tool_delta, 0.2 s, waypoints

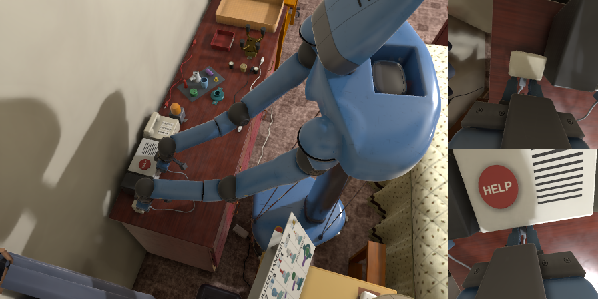R -313 1421 711, -24 97 7, 28 0 96, 17. L -370 1422 530, -19 98 6, 29 0 96, 25. Base. Camera 1470, -2 87 49, 100 3 0

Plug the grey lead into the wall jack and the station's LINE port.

R501500500500501501507 L500500500501500501502
